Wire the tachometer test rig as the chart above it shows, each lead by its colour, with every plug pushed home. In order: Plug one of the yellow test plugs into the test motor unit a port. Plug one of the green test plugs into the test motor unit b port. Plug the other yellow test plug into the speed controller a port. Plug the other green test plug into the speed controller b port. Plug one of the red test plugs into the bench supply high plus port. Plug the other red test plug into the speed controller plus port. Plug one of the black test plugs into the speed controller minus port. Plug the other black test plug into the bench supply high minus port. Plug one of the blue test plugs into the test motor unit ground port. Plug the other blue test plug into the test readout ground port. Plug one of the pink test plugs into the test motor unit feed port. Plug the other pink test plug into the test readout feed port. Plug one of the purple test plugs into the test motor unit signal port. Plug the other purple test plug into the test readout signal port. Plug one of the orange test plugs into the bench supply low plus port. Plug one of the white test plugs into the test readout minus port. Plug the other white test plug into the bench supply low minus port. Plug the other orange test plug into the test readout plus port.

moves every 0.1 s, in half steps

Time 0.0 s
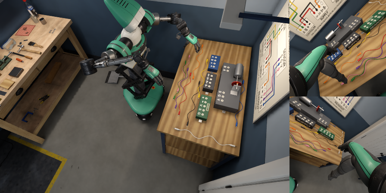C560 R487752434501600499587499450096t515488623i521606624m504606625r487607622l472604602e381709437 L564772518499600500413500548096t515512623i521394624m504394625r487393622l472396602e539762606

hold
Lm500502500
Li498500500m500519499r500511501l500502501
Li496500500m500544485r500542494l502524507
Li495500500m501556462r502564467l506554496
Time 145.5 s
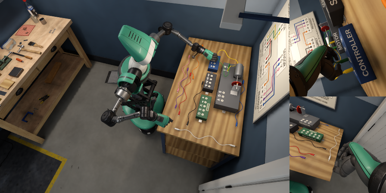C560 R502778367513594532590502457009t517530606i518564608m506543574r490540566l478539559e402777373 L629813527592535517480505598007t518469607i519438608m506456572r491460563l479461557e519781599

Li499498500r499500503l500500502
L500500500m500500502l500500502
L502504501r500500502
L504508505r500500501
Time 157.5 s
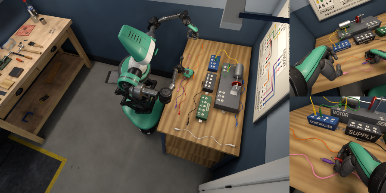C560 R565835504514588545594503465001t518534607i519556608m506544566r490541558l479540553e504776412 L571778552489594468404497526008t517470606i518436608m507457574r490460566l478461560e490773613

Rt500498500i500501500
Rt500497500i500502500
Rt500496500i499506500m500500502r500500501l500500501
Ri499507500m500500505r500500502l500500503
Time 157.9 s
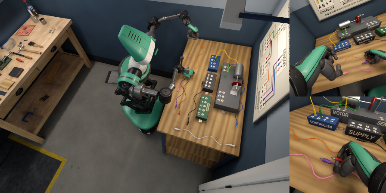C560 R565835504514588545594503465006t518530606i518560608m506543567r490540560l478539554e504776412 L571778552489594468404497526008t517470606i518436608m507457574r490460566l478461560e490773613

Rm500500506
Rm500500505r500500502l500500503
Rr500500502
Rt500501500m500500502r500500502l500500502
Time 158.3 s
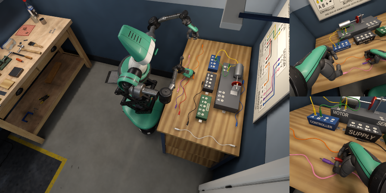C560 R565835504514588545594503465009t518529607i518564608m506543573r491540562l478539557e504776412 L571778552489594468404497526008t517470606i518436608m507457574r490460566l478461560e490773613

R500488500r500500502
R498474499r500500502l501500502
R491464491
R484462481r500500502e490474476
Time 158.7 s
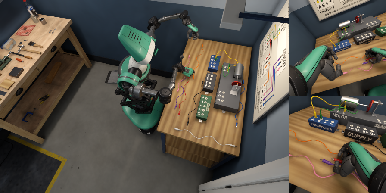C560 R564830503514588545594503465009t518530607i518564608m506543574r491540565l479539559e504775411 L571778552489594468404497526008t517470606i518436608m507457574r490460566l478461560e490773613

R474466464e483474463
R465476452r500501501e475480450
R467482454
R474488464
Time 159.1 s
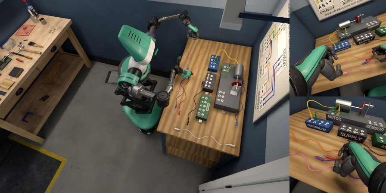C560 R559825495515588545594503465008t518530607i518564608m506543574r491540566l479539560e499770402 L571778552489594468404497526008t517470606i518436608m507457574r490460566l478461560e490773613

R487494481
R495498494
hold
hold
hold
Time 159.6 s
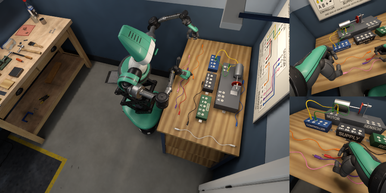C560 R557824492514588545594503465008t518530607i518564608m506543574r491540566l479539560e498770399 L571778552489594468404497526008t517470606i518436608m507457574r490460566l478461560e490773613

R505508506
R512516514
R517524520
R521530523500498500500
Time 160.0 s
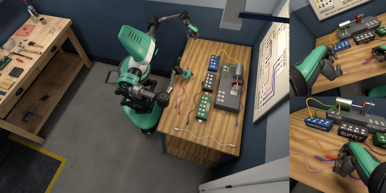C560 R559827495514588545594503465008t518530607i518564608m506543574r491540566l479539560e499772402 L571778552489594468404497526008t517470606i518436608m507457574r490460566l478461560e490773613

R519532521
R516530519e512512524
R509526511
R504524505
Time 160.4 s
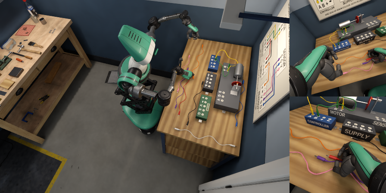C560 R562835498513588545594503466008t518530607i518564608m506543574r491540566l479539560e502775407 L571778552489594468404497526008t517470606i518436608m507457574r490460566l478461560e490773613

R502518501
R500512500
hold
R498506499500498500500
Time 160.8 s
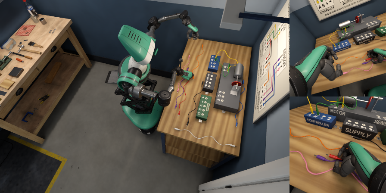C560 R563836499514588545594502466008t518530607i518564607m506543574r491540566l479539560e502777407 L571777552489594468404497526008t517470606i518436608m507457574r490460566l478461560e490773613

hold
hold
Rt500502500i500498501
Rt500505500i500496501
hold
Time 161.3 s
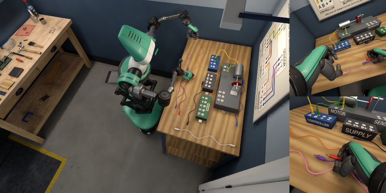C560 R563836498514588545594502467006t518532607i518562607m506543574r491540566l479539560e502777407 L571778552489594468404497526008t517470606i518436608m507457574r490460566l478461560e490773613

Ri500495501
Ri500495501
hold
Rt500502500i501495500
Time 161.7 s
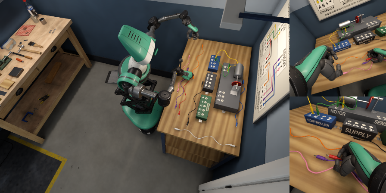C560 R563836498514588545594502467000t518535607i518557608m506543574r491540566l479539560e502777407 L571778552489594468404497526008t517470606i518436608m507457574r490460566l478461560e490773613

Rt500503500i500501500
Ri500501500
Rt500504499
hold
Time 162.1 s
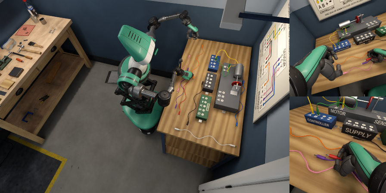C560 R563836499514588545594502467000t518537607i519558608m506543574r491540566l479539560e502777407 L571777552489594468404497526008t517470606i518436608m507457574r490460566l478461560e490773613

hold
Rt500504499
Rt500504500
hold
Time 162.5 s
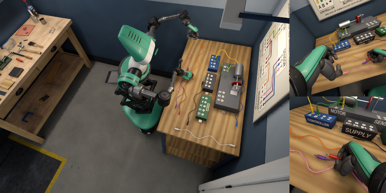C560 R563836499514588545594502467000t518538607i519558608m506543574r491540566l479539560e502777407 L571777552489594468404497526008t517470606i518436608m507457574r490460566l478461560e490773613

Rt500501498i500498499
Rt500504497i501495498m500500498r499500498l500500498
Rt500507495i501492496m500500497r499500497
Rm500500497l501500497
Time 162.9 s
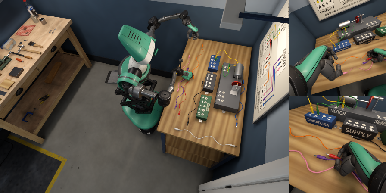C560 R563836498514588545594502467000t518538606i519557607m506543572r490540564l479539558e502777407 L571778552489594468404497526008t517470606i518436608m507457574r490460566l478461560e490773613

R499498502m500500497r500500497
R497492500m500500497r500500497l501500497
R499480502t501505497i501495498m500500497
R500470500t501503499i501498500m500500497r500500497l500500498
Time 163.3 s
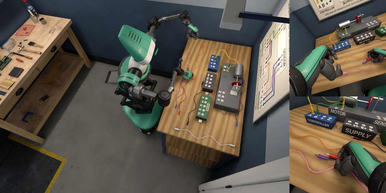C560 R563835499514588545594503467000t517539605i519556607m506543569r490540561l479540555e502776407 L571778552489594468404497526008t517470606i518436608m507457574r490460566l478461560e490773613

R500458500t500502499i500498500m500500497l500500498e498472499
R498448499r500501498l500501498
R498448499t500503499m500501498
R500458500l500501499
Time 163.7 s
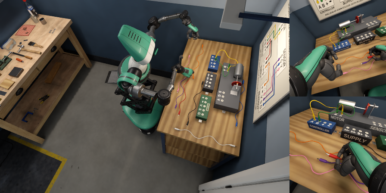C560 R562825499514588545594502467000t517538606i519556608m506543566r490541559l479540553e501771406 L571777552489594468404497526008t517470606i518436608m507457574r490460566l478461560e490773613

R500474500
Rr500502499
hold
hold
hold
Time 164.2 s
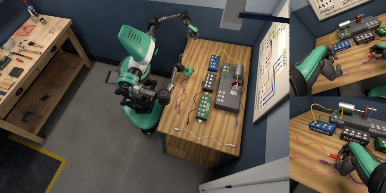C560 R563822499514588545594503467000t517538606i519556608m506544565r490542558l478541553e501769406 L571778552489594468404497526008t517470606i518436608m507457574r490460566l478461560e490773613

R506498499493494502500t501504498i501496498
R512494497488488503500m500501499r500500499l500501499
R515490496480482503500t501505498
R518488496476478505500m500501498
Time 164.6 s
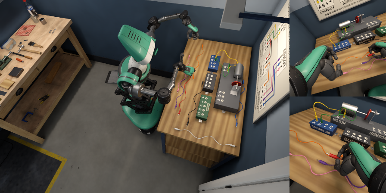C560 R564821498509592539596502474000t518538606i519556608m506545564r490542557l478542552e502767407 L571778552489594468404497526008t517470606i518436608m507457574r490460566l478461560e490773613

R522488494472476504500r499501499l500500499e507466525
R524488495472474504500e507468528
R524488495470474503500e507478528
R524488495472474502500e507484528
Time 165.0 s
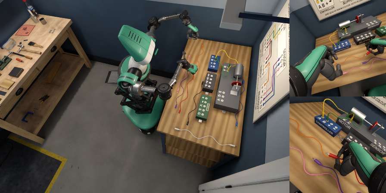C560 R569819496500598519600502491000t518539606i519556608m506545563r489543556l478542551e503761413 L571778552489594468404497526008t517470606i518436608m507457574r490460566l478461560e490773613

R522488494471476499500t501505497i501495498
R522488494472476497500
R521488495471476496500
R522488494471474496500t500505497
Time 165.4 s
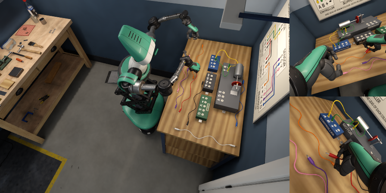C560 R573817494499600501600501506000t518539606i519556608m506545563r489543556l478542551e505758419 L571778552489594468404497526008t517470606i518436608m507457574r490460566l478461560e490773613

R522488494472474494500t500506497i500494497e507498525
R523488492473476493500t500505497i500495497e507512518
R523490492473476490500t501506497i501494497e508518516
R522490494473476490500i501495497e507516515
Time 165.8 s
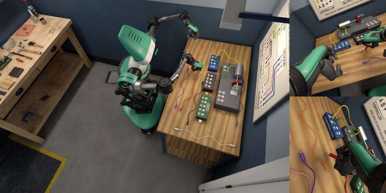C560 R578814492505598481597500524000t518539606i519556608m506545563r489543556l478542551e506760423 L571777552489594468404497526008t517470606i518436608m507457574r490460566l478461560e490773613

R522490494473476490500t501507496i501494497e505514511
R522488494474476488500t500505497i501496498e504516508
R520490493475474487500e505518504
R521488491475476484500e503516500
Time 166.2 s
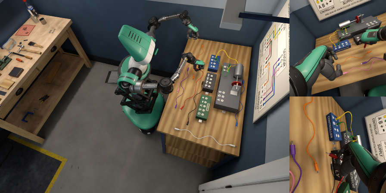C560 R584811490519590462590499543000t518539606i519556608m506545563r489543556l478542551e507763425 L571777552489594468404497526008t517470606i518436608m507457574r490460566l478461560e490773613

R521490491475476484500e501516496
R522488494477476483500e502520497
R522488494477476483500e500520493
R523490492477476481500e500520490
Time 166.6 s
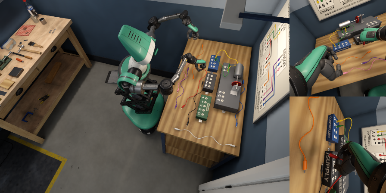C560 R589809488534581453582498557000t518539606i519556608m506545563r489543556l478542551e507767424 L571777552489594468404497526008t517470606i518436608m507457574r490460566l478461560e490773613

R521490491478476479500e498510486
R520490493481476479500
R520488493481476479500
R522490494481476479500
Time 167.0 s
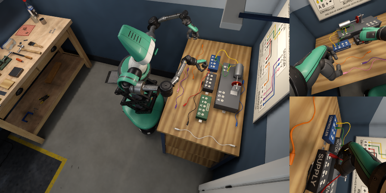C560 R594806486554567449571497571000t518539606i519556608m506545563r489543556l478542551e507768421 L571777552489594468404497526008t517470606i518436608m507457574r490460566l478461560e490773613

R523488492482476477500
R524488490483476475500
R521490491484478474500
R523490489486478475500
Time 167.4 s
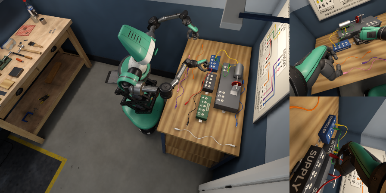C560 R601803485575547453555496583000t518539606i519556608m506545563r489543556l478542551e505768417 L571778552489594468404497526008t517470606i518436608m507457574r490460566l478461560e490773613

R527494490488480479500
R534500488492486484500
R541508485497492490500
R546510481499496494500e502508507
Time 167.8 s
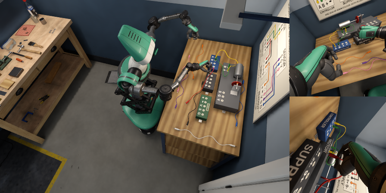C560 R608803483584535459545496589000t518539606i519556608m506545563r489543556l478542551e505771415 L571778552489594468404497526008t517470606i518436608m507457574r490460566l478461560e490773613

R541510485
R530508490
R515504493
hold
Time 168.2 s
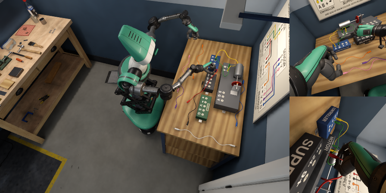C560 R614804480585534459545496589000t518539606i519556608m506545563r489543556l478542551e506772417 L571778552489594468404497526008t517470606i518436608m507457574r490460566l478461560e490773613

R500500500
hold
hold
hold
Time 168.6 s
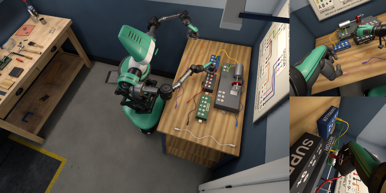C560 R615804480585534459545496589000t518539606i519556608m506545563r489543556l478542551e506772417 L571778552489594468404497526008t517470606i518436608m507457574r490460566l478461560e490773613

hold
hold
hold
R500506497498500503500
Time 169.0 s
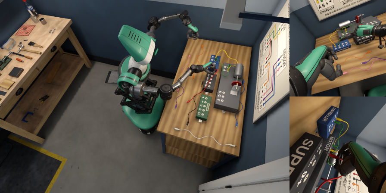C560 R615804480585534459545496589000t518539606i519556608m506545563r489543556l478542551e506772417 L571778552489594468404497526008t517470606i518436608m507457574r490460566l478461560e490773613

R499514494498500506500
R499516494
R499516494
R500512497499500502500
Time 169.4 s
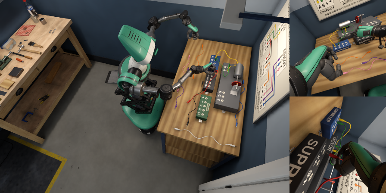C560 R614808479584536459545498589000t518539606i519556608m506545563r489543556l478542551e506773417 L571778552489594468404497526008t517470606i518436608m507457574r490460566l478461560e490773613

R498508499
R499506502
R497510500
hold
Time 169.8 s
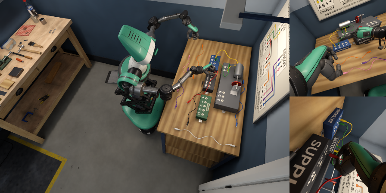C560 R614810479584536459545498589000t518539606i519556608m506545563r489543556l478542551e506774417 L571778552489594468404497526008t517470606i518436608m507457574r490460566l478461560e490773613

hold
Rt501506497i501494497
Rt501505498i501495498
Rt501506497i501494497
Rt501507496i501493496
Rt501508496i501492496
Rt501509495i501491495
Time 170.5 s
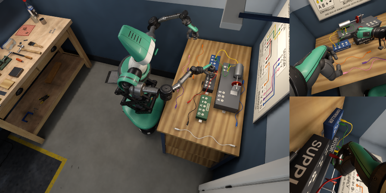C560 R614810479584536459545498589000t517539606i519556608m506545563r489543556l478542551e506774417 L571778552489594468404497526008t517470606i518436608m507457574r490460566l478461560e490773613

Rt502511494i502490494
R496502502
R492502504t501510495i501491495
R490504503t501510494i500490494
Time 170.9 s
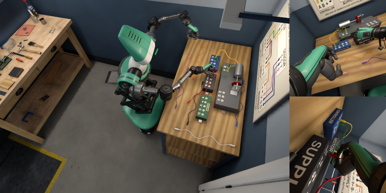C560 R614810479584536459545498589000t518540606i521556608m506545563r489543556l478542551e506774417 L571778552489594468404497526008t517470606i518436608m507457574r490460566l478461560e490773613

R492506504
R495510504i501489494
R497518500
R500520497
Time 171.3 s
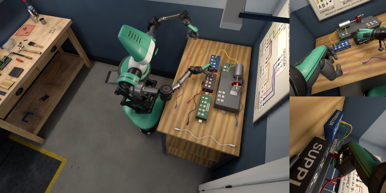C560 R612811480584536459545498589000t516541605i519556608m506545563r489543556l478542551e506775417 L571778552489594468404497526008t517470606i518436608m507457574r490460566l478461560e490773613

R500522497500500503500
R501526498
R501534498
R501540498
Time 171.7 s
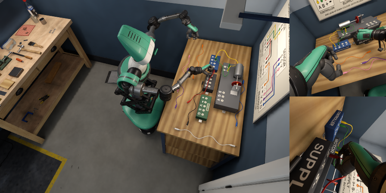C560 R612812480584536459545497589000t515541605i519556607m506545563r489543556l478542551e506776417 L570777552489594468404498526008t517470606i518436608m507457574r490460566l478461560e490773613

R501544496499500504500
R501546496
R502542497
R502522497
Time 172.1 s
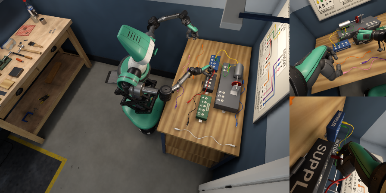C560 R612815480583538459545497589000t511540604i518558609m506545563r489543556l478542551e506777417 L570777552489594468404498526008t517470606i518436608m507457574r490460566l478461560e490773613

R502492501e500484500
R499490502
R497492500
Rt504507498i502491495r500500499
